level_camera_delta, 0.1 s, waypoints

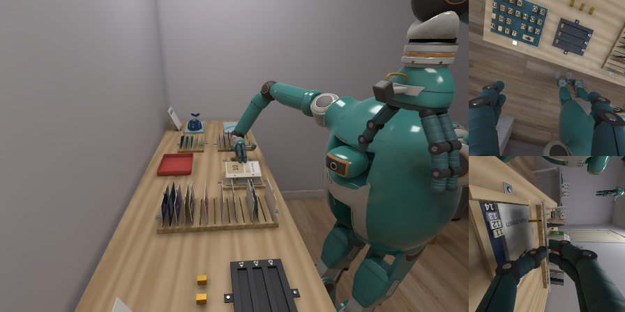R 39 500 1080, 9 21 -97, 1 -98 -21, 0, tips 0 -6 145, 12 7 146, -12 7 146. L 266 174 381, 0 100 0, -34 0 94, 126, tips 0 75 145, 12 -74 147, -12 -74 147. Base. Camera 580, 0 40 92, 100 0 0

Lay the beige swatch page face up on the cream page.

R500515500500499500500t500514494i500488495m500488495 L500499501 B500500500
